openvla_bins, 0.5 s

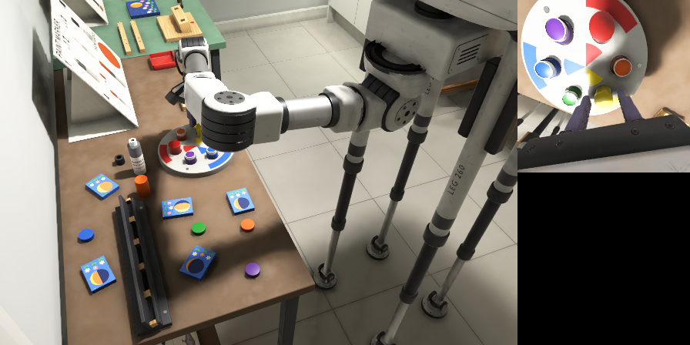R -158 -130 1179, -1 72 70, -88 -33 33, 48. Base. Camera 1534, 1 -72 -70

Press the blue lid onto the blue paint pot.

113 130 67 128 130 131 110 128 128 128
